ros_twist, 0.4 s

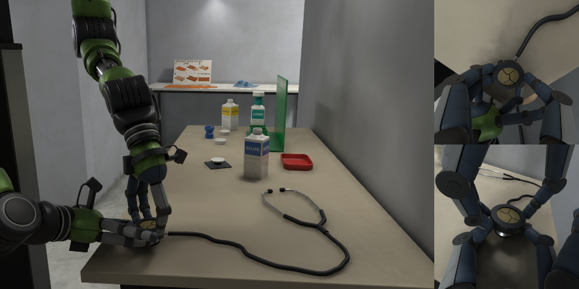R 419 -43 19, 77 59 -25, 64 -71 28, 60, tips 0 -19 145, 12 103 128, -12 13 143. L 418 -41 39, 0 0 -100, 87 -50 0, 50, tips 0 38 146, 12 -29 147, -12 -30 147. Base. Camera 764 -541 344, -38 89 -25, 92 39 1

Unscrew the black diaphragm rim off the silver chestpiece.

right_twist: {linear: {x: 0.000, y: 0.000, z: 0.000}, angular: {x: 0.00, y: 0.00, z: 0.00}}
right_gripper: {position: 0.047}
right_thumb: {thumb_x: 0.000, thumb_y: -0.047, thumb_z: 0.022}
right_index: {index_x: 0.000, index_y: 0.000, index_z: 0.000}
right_middle: {middle_x: 0.000, middle_y: 0.000, middle_z: 0.000}
left_twist: {linear: {x: -0.002, y: -0.001, z: -0.001}, angular: {x: 0.00, y: 0.00, z: 0.86}}
left_gripper: {position: 0.031}
left_thumb: {thumb_x: 0.000, thumb_y: -0.045, thumb_z: -0.010}
left_index: {index_x: 0.000, index_y: 0.028, index_z: -0.008}
left_middle: {middle_x: 0.000, middle_y: 0.025, middle_z: -0.007}
cmd_vel: {linear: {x: 0.000, y: 0.000}, angular: {z: 0.000}}
